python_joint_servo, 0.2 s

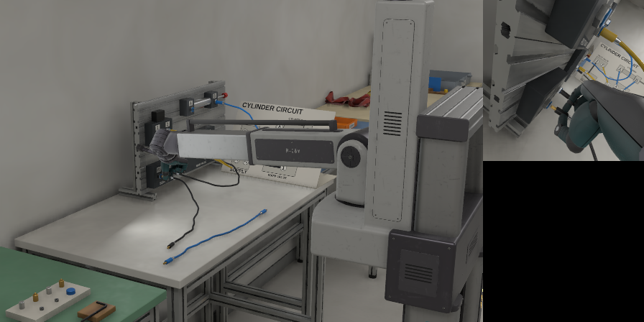R joints 11 82 263 -47 -64 90, 840 -277 77, 20 -15 -97, 11 -98 18, 0, tips 18 38 104, 19 57 104, 7 33 70, -8 28 63, -17 31 56. Torso joints 697. Base. Camera -474 1720 809, 44 -86 -27, -89 -46 0
arm.servo_j([0.192, 1.438, 0.263, -0.819, -1.112, 1.574])
arm.gripper.move(0.000)
arm.move_thumb(0.018, 0.038, 0.104)
arm.move_index(0.019, 0.057, 0.104)
arm.move_middle(0.007, 0.033, 0.070)
arm.move_ring(-0.008, 0.028, 0.063)
arm.move_little(-0.017, 0.031, 0.056)
torso.move(0.697)
base.move(0.000, 0.000, 0.000)

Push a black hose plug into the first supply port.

arm.servo_j([0.191, 1.438, 0.264, -0.819, -1.112, 1.573])
arm.move_thumb(0.018, 0.045, 0.097)
arm.move_index(0.021, 0.051, 0.101)
arm.move_ring(-0.008, 0.029, 0.062)
arm.move_little(-0.017, 0.031, 0.057)
